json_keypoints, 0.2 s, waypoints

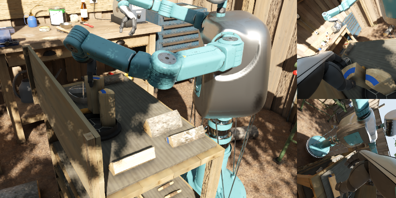R 533 -291 241, 25 33 -91, -83 56 -2, 61, tips 15 9 125, 21 84 125, 4 85 126. L 574 285 199, 0 -6 -100, -16 99 -6, 37, tips 15 -19 125, 21 -70 125, 4 -72 125. Base. Camera 292 1181 620, 6 -88 -48, -100 -8 2
{"right": {"points": [504.1, -330.6, 350.1, 567.0, -313.9, 241.5, 500.0, -268.7, 239.8], "thumb": [14.8, 8.6, 124.5], "index": [21.3, 84.0, 125.2], "middle": [4.1, 84.8, 125.8]}, "left": {"points": [573.6, 292.1, 319.1, 569.4, 313.3, 197.7, 578.7, 256.9, 201.0], "thumb": [15.2, -18.8, 124.6], "index": [20.6, -70.2, 125.2], "middle": [4.4, -71.9, 125.1]}, "base": [0.0, 0.0, 0.000]}

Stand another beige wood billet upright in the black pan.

{"right": {"points": [503.9, -330.7, 350.2, 566.8, -314.0, 241.5, 499.7, -268.8, 239.8], "thumb": [14.9, 8.2, 124.6], "index": [21.2, 83.8, 125.9], "middle": [4.2, 85.3, 125.9]}, "left": {"points": [573.4, 296.6, 315.1, 570.8, 311.1, 194.1, 577.6, 269.4, 196.4], "thumb": [16.3, -42.0, 119.5], "index": [20.2, -56.0, 121.7], "middle": [4.9, -62.6, 122.5]}, "base": [0.1, -0.1, 0.000]}
